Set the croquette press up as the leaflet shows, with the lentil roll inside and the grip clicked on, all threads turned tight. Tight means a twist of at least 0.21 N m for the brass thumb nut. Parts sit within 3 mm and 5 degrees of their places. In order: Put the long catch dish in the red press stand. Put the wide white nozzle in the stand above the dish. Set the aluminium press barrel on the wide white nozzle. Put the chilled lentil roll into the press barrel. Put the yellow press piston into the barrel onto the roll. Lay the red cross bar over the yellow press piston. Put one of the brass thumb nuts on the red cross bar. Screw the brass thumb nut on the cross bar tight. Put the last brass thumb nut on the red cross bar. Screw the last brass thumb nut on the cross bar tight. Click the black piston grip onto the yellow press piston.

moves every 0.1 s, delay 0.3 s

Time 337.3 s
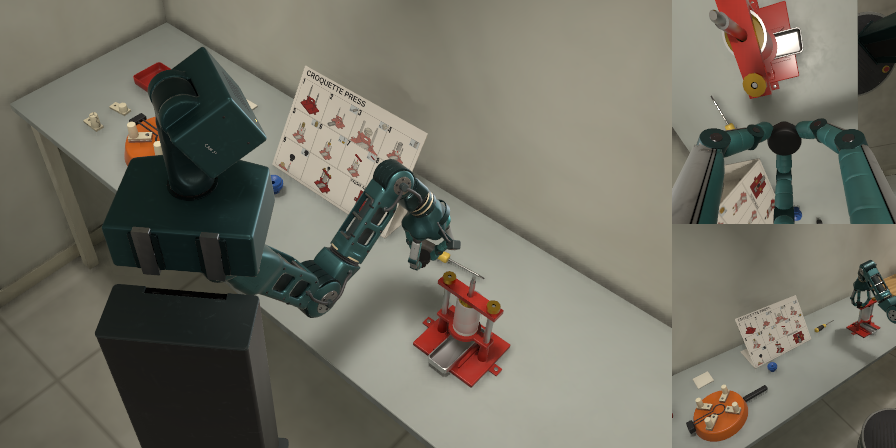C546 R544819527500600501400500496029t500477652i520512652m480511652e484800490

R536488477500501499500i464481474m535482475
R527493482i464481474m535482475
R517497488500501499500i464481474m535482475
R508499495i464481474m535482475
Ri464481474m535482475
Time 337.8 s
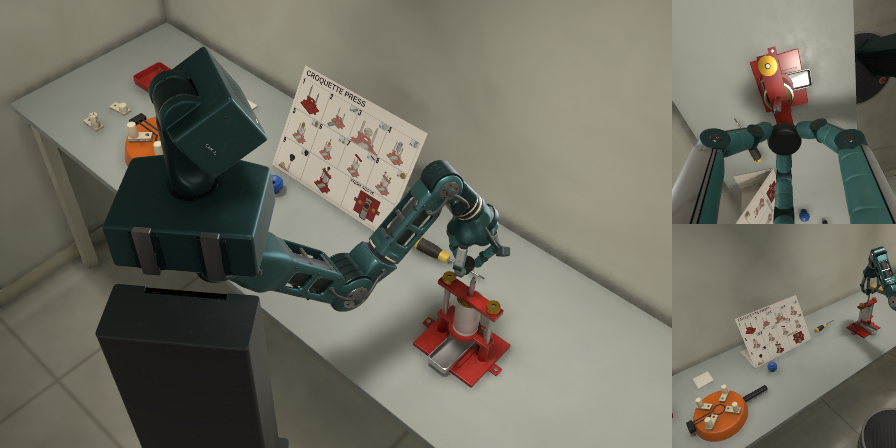C546 R562810515500600500400500497029t500477652i520512652m480511652e499791488

Ri464481474m535482475
Ri464481474m535482475
Ri464481474m535482475
R500504500i464481474m535482475
R500508501i464481474m535482475
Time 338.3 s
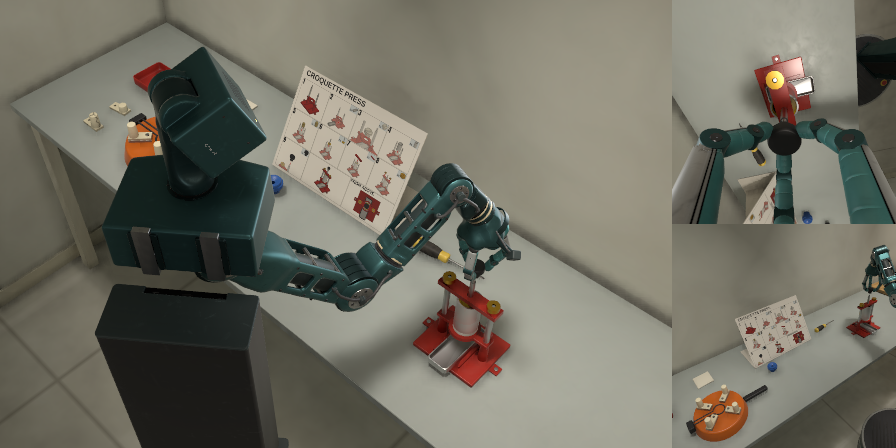C546 R567809512500600500400500498029t500477652i520512652m480511652e502790486

R500509501i464481474m535482475
R500508501i464481474m535482475
R500507500i464481474m535482475
R500507500i464481474m535482475
Ri464481474m536482475
Ri464481474m536482475
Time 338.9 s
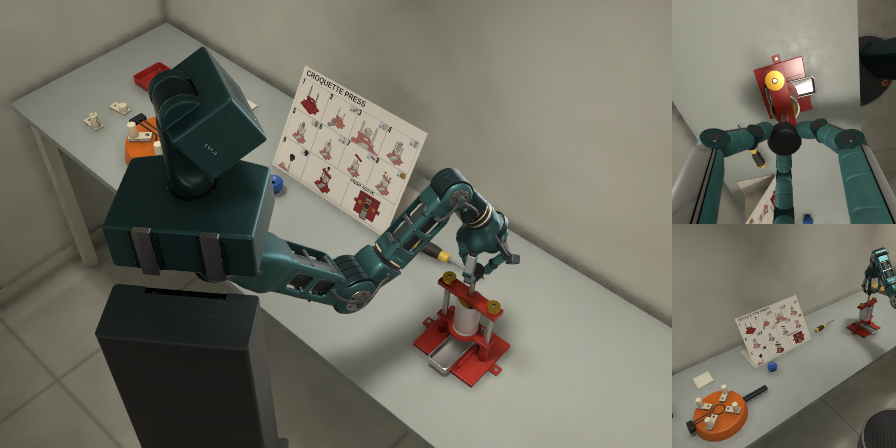C546 R567813512500600500400500498029t500477652i520512652m480511652e501791486

Ri464481474m536482475
Ri464481474m536483475
R499502500i464481474m536483475
R499511500i464481474m536483475
R500518500i464481474m536483475
R499508499500500501500i464481474m536483475
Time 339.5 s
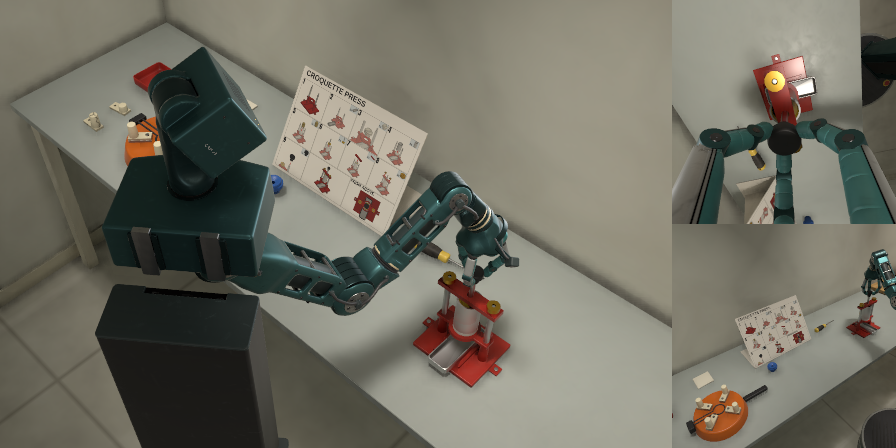C546 R567815512500600500400500498029t500477652i520512652m480511652e500792485

R499496499i465480476
R502491501
R502488501
R499490500
R498493499
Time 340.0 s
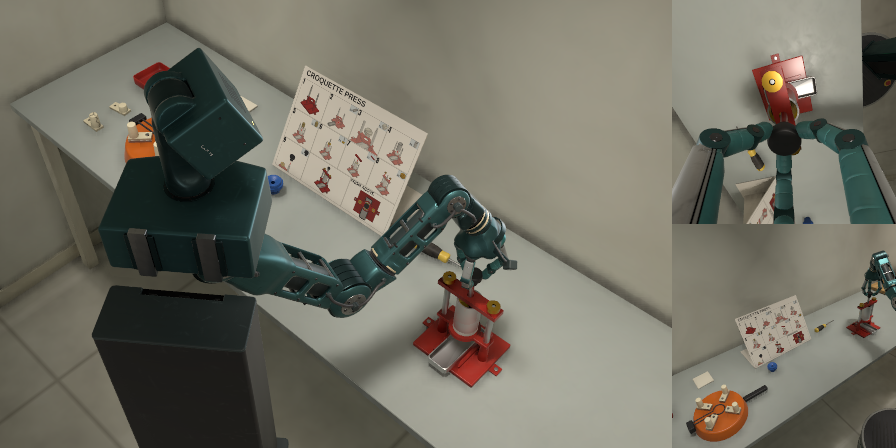C546 R567816512500600500400500498029t500477652i520512652m480511652e499792485

R499496500
hold
hold
hold
hold
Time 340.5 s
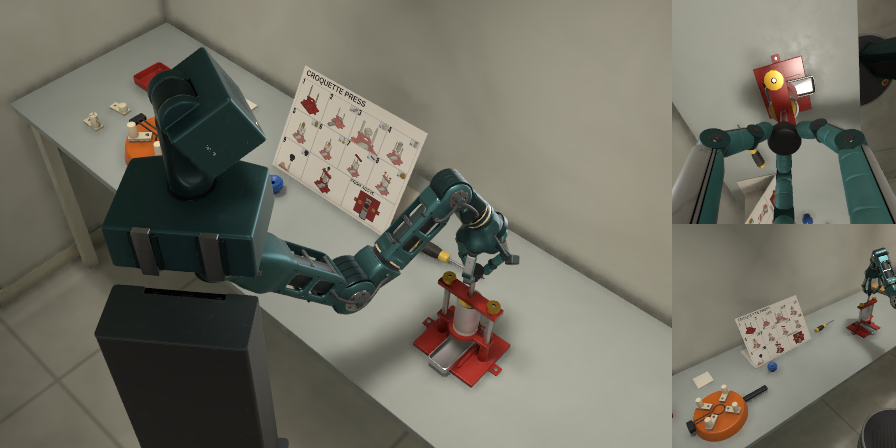C546 R567813512500600500400500498029t500477652i520512652m480511652e501791486

R500502499
R500506499
R499508499i465480474
R499507500t500521489i472484482m527484483
Rt500507497i490494496m510494496
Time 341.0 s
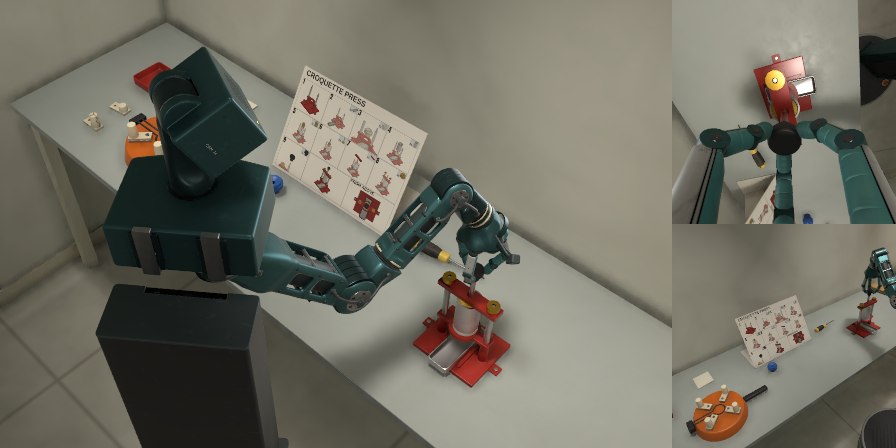C546 R567813512500600500400500498029t500477652i520512652m480511652e501791486

Rt500499500i500500501m499500500
Rt500499500i501501500
Rt500499500i501501500m499501500
R500501500t500499499i501501499m499501499
Rt500495500i505503500m495503500
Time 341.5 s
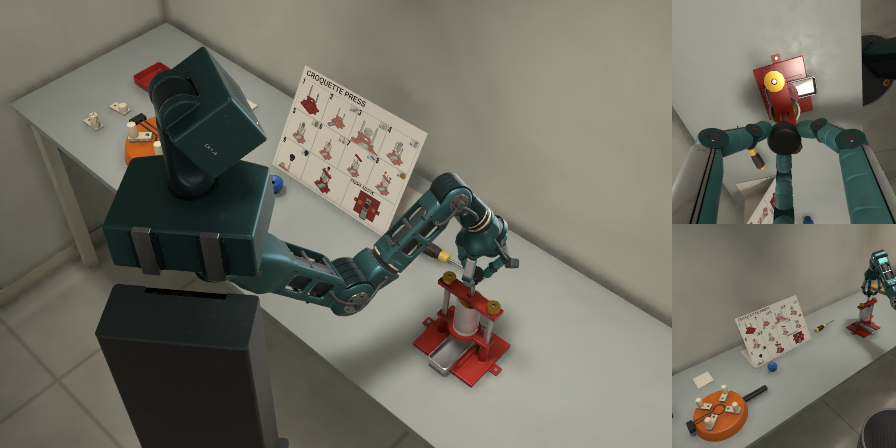C546 R567815512500600500400500498033t500475652i522513653m479512652e500792485

Rt500493500i506503500m494503500
Rt500495501i504502500
Rm498501500
R500498500
R500489500
R500477500
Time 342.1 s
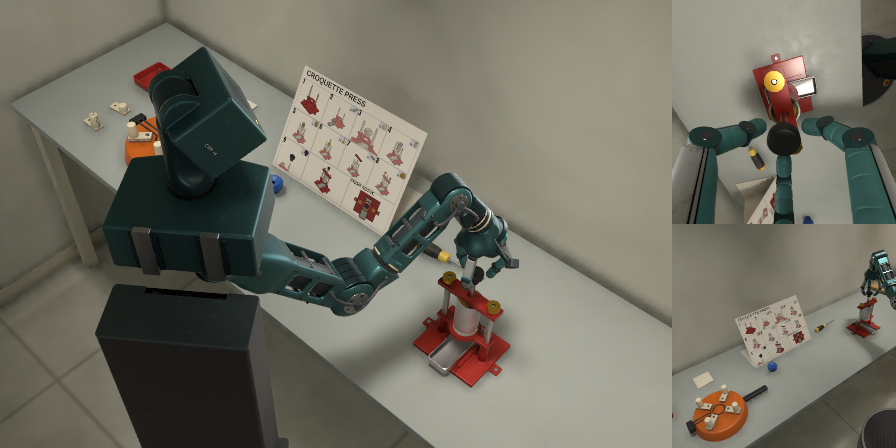C546 R567816512500600500400500498047t500468652i528516653m473516652e500792485

R500464500
R500454500
R500451500
R500454500
R500465500
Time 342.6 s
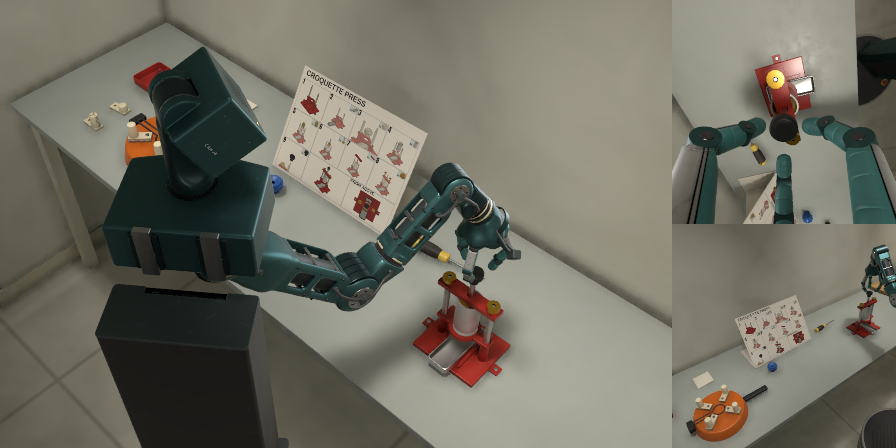C546 R567807512500600500400500498047t500468653i528516652m472516652e503789487

R500478500
R499490500
hold
hold
hold
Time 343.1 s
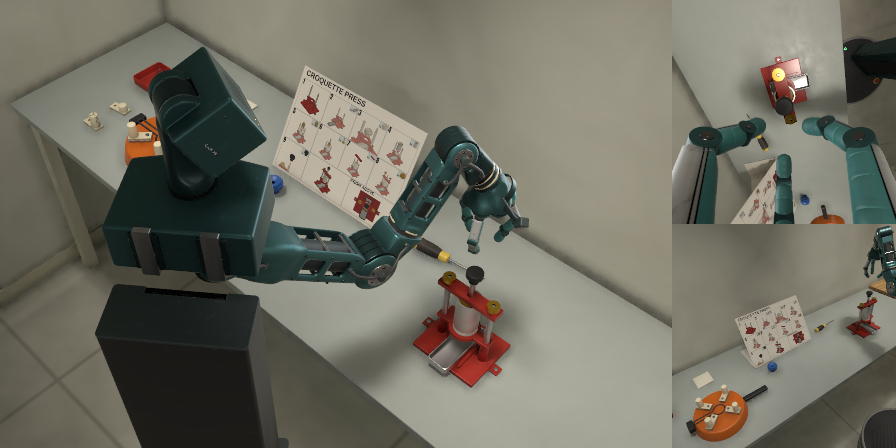C546 R567786512500600500400500498047t500468653i528516652m472516652e511778491

hold
hold
R500500500
hold
hold
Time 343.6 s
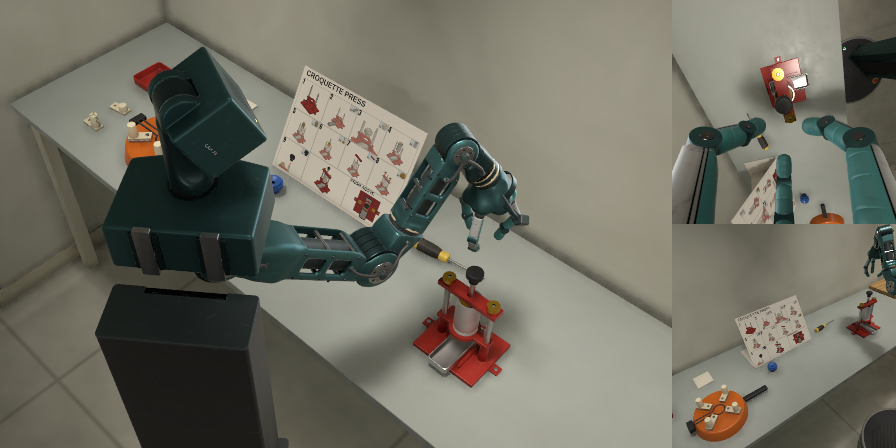C546 R567786512500600500400500498047t500468653i528516652m472516652e511778491

hold
hold
hold
hold
hold
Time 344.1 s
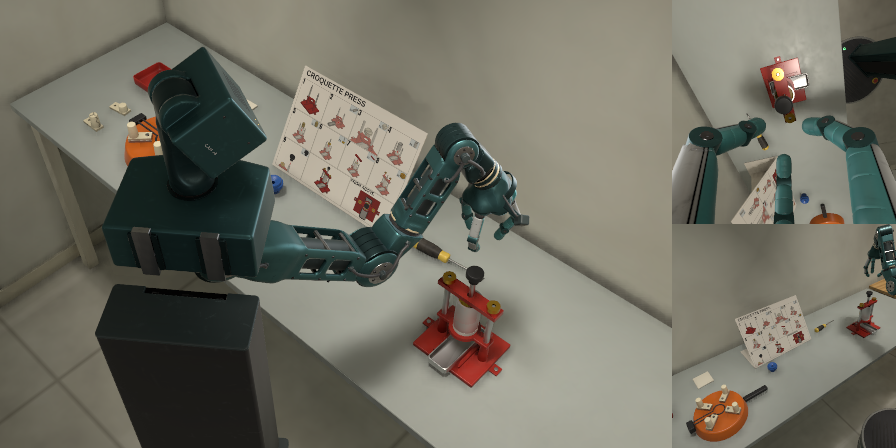C546 R567786512500600500400500498047t500468653i528516652m472516652e511778491

done
